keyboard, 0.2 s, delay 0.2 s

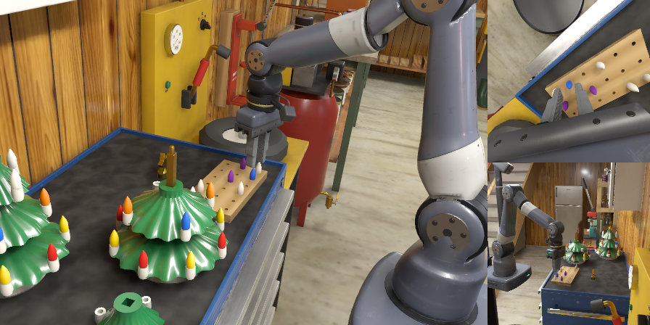R 68 460 906, 0 100 -1, -63 -1 -77, 24. Base. Camera 529, 4 46 89, 100 -9 0

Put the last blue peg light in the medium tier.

-
